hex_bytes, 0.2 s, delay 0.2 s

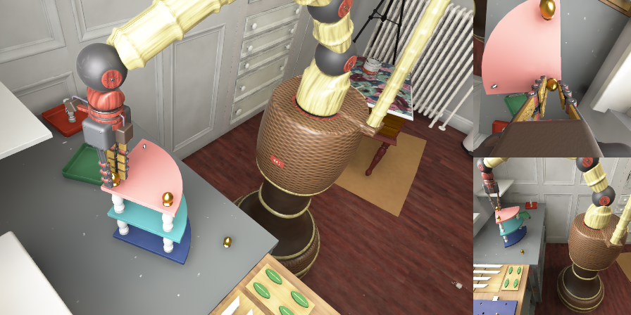R -205 596 506, -5 100 -2, -33 -4 -94, 24. Base. Camera 1628, 10 70 71, 99 -14 0

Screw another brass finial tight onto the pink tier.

7FD8048007FD7FED0AD2F800800800
